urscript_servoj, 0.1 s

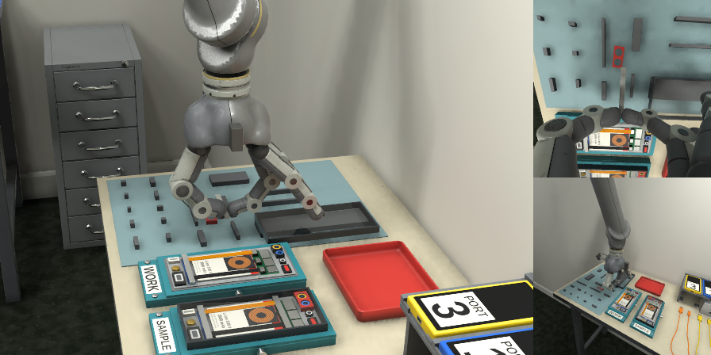R joints 21 57 -10 104 17 25 -44, 511 -250 48, 0 0 -100, 98 -19 0, 0, tips 0 -14 158, 30 116 164, 0 9 160, -30 116 164. Torso joints 913. Base. Camera 130 -1182 590, 38 81 -44, 91 -42 1
servoj([0.3609, 0.9890, -0.1747, 1.8120, 0.3000, 0.4325, -0.7620])
rq_move(255)
set_thumb([0.000, -0.014, 0.158])
set_index([0.030, 0.116, 0.164])
set_middle([0.000, 0.009, 0.160])
set_ring([-0.030, 0.116, 0.164])
set_torso([0.913])
set_base([0.000, 0.000, 0.0000])

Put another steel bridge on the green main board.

servoj([0.4370, 1.0210, -0.1934, 1.7242, 0.2933, 0.4981, -0.8614])
set_thumb([0.000, -0.013, 0.157])
set_middle([0.000, 0.008, 0.160])
set_ring([-0.030, 0.115, 0.164])
set_base([0.000, 0.000, -0.0003])
